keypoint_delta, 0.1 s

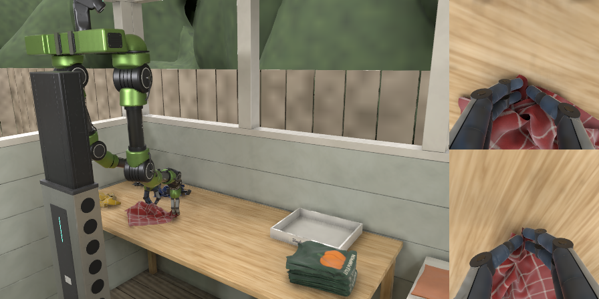R -276 812 1857, 0 100 -1, -5 -1 -100, 0, tips 0 -10 146, 12 7 147, -12 6 147. L -443 843 2043, 0 100 0, 93 0 -38, 6, tips 0 12 145, 12 -10 146, -12 -11 146. Base. Camera 1659, -1 25 97, 100 2 0

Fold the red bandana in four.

R500500500500500505500500496t500510496i500493497m500492496 L499503499494499503505499499t500495500i500504500m500504500 B500500500
